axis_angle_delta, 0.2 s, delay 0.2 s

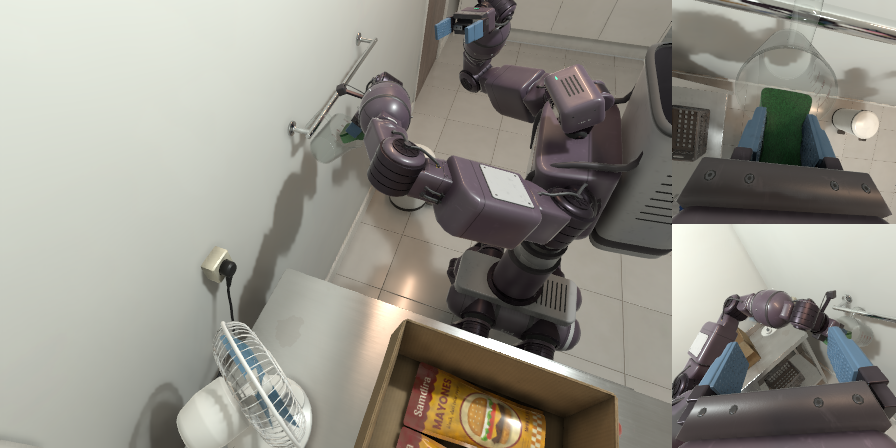R 455 -159 507, 51 86 -7, 81 -51 -28, 94. L 670 4 266, 52 0 -85, -1 -100 0, 41. Camera 332 868 999, 27 -54 -80, -92 -39 -5

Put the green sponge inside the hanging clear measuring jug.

right position: 0.0 0.0 0.0
left position: 2.9 0.0 -2.4; rotation: -0.06 1.00 0.02 5.7; gripper: 3.9
